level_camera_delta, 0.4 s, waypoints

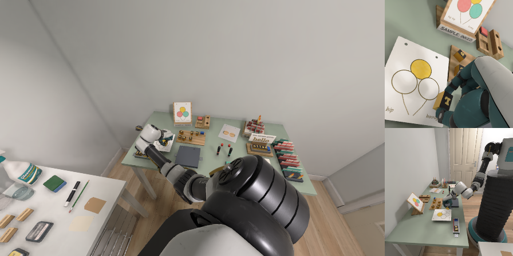R -174 649 534, 0 100 0, 41 0 91, 13, tips 16 27 124, 16 65 125, 6 45 62, -10 42 56, -22 42 51. Base. Head -51 44. Camera 1531, 0 70 72, 100 0 0

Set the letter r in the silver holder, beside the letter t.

R500499499500500500487t501513497i502488496m500500500r500500500l501500500 B502497541 E500500
